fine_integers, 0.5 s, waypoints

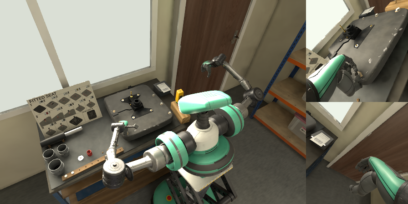R 496 -418 1054, 2 -14 -99, 99 -13 4, 55, tips 15 12 125, 21 82 126, 4 82 126, -13 83 122, -28 85 109. L 445 298 848, -4 -5 -100, -87 49 1, 4, tips 18 -33 107, 19 -59 108, 7 -45 63, -10 -43 56, -22 -41 51. Base. Camera -296 558 1914, 60 -38 -71, -52 -85 2
49609,-41756,105370,22766,19836,-1130,5531,1493,1187,12463,2088,8226,12555,381,8210,12566,-1251,8256,12159,-2772,8469,10938,44548,29790,84773,15601,-26605,308,418,1762,-3262,10675,1899,-5874,10791,674,-4486,6295,-1024,-4258,5624,-2177,-4145,5119,0,0,0

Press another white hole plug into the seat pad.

49615,-41770,105352,22767,19838,-1129,5558,1500,1166,12462,2084,8246,12556,384,8228,12569,-1248,8275,12160,-2763,8475,10935,44590,29798,84031,15606,-26604,291,0,1825,-3869,10325,2012,-5064,10356,675,-4494,6295,-1061,-4213,5575,-2135,-4142,5117,0,-4,-2
